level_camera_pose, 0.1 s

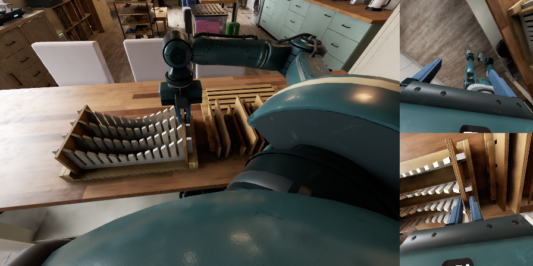R -52 348 368, 0 100 1, 99 0 11, 17. L -376 175 -50, 0 100 0, 70 0 72, 110. Base. Head -46 49. Camera 470, 0 75 66, 100 0 0
R487587342500600501599500511017 L406544237500600500570500572110 B500500500 E500500

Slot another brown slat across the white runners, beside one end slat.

R489580342
